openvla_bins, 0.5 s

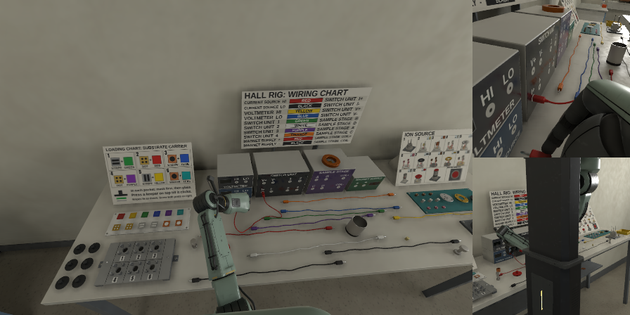R 7 207 901, -4 31 95, 100 -3 5, 1, tips 21 40 148, 22 67 150, 9 54 76, -13 52 67. Base. Head 86 42. Camera 841, 0 -74 -67

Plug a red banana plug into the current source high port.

127 129 157 128 130 129 0 129 132 126 129 124 126 128 128 128 128 128 128 128 128 128 128 128
